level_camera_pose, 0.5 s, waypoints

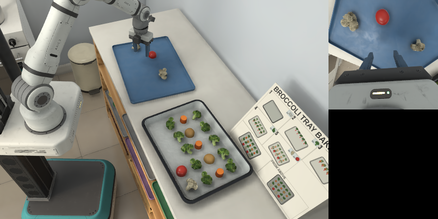R -80 931 1125, 0 100 -1, 87 0 -50, 59. Base. Camera 1030, 3 78 63, 100 -4 0
R480733531500600499587500450059 B500500500

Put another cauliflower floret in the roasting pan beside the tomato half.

R470740563500600500586500449059
